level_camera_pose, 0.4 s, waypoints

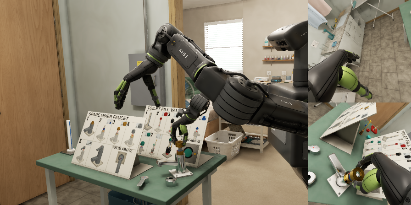R 103 417 1326, 0 100 0, -68 0 73, 33, tips 16 23 124, 24 71 126, 6 71 125, -10 43 56, -22 42 51. L -55 151 891, 0 100 0, 99 0 -10, 96, tips 15 12 123, 21 -106 124, 4 -106 125, -13 -107 122, -28 -104 102. Base. Camera 572, -1 16 99, 100 5 0
R526604582500600500432500573033t500500500i500500500m500500500r500500500l500500500 L486538473500600500599500490096t500500500i500500500m500500500r500500500l500500500 B500500500

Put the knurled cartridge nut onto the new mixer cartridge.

R526606581500600500431500573017t503536486i497480494m500484494 L486538473500600500600500490096
